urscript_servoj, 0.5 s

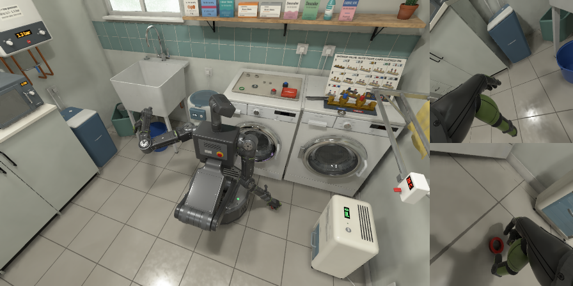R joints -18 2 37 49 -59 -16 103, 86 -467 18, 2 1 -100, 17 -99 0, 29, tips 16 16 107, 16 78 107, 7 43 74, -10 40 66, -22 39 59. L joints 101 133 -83 111 52 -98 72, 76 698 618, 0 -1 -100, 24 -97 1, 96, tips 15 12 123, 21 -106 124, 4 -106 125, -13 -107 122, -28 -104 102. Torso joints 7. Base. Camera -944 -394 1700, 67 29 -68, 35 -94 -5
servoj([-0.3142, 0.0270, 0.6426, 0.8475, -1.0278, -0.2846, 1.7941]) # right
rq_move(177) # right
set_thumb([0.016, 0.016, 0.107]) # right
set_index([0.016, 0.078, 0.107]) # right
set_middle([0.007, 0.043, 0.074]) # right
set_ring([-0.010, 0.040, 0.066]) # right
set_little([-0.022, 0.039, 0.059]) # right
servoj([1.7590, 2.3289, -1.4406, 1.9294, 0.9057, -1.7102, 1.2593]) # left
rq_move(0) # left
set_thumb([0.015, 0.012, 0.123]) # left
set_index([0.021, -0.106, 0.124]) # left
set_middle([0.004, -0.106, 0.125]) # left
set_ring([-0.013, -0.107, 0.122]) # left
set_little([-0.028, -0.104, 0.102]) # left
set_torso([0.007])
set_base([0.000, 0.000, 0.0000])

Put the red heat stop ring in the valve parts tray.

servoj([-0.2346, 0.0835, 0.6175, 0.6385, -1.4111, -0.2594, 2.2066]) # right
set_thumb([0.015, 0.016, 0.107]) # right
set_index([0.015, 0.078, 0.107]) # right
set_little([-0.021, 0.039, 0.059]) # right
servoj([1.7586, 2.3286, -1.4391, 1.9291, 0.9063, -1.7110, 1.2586]) # left
set_base([0.000, 0.000, -0.0002])
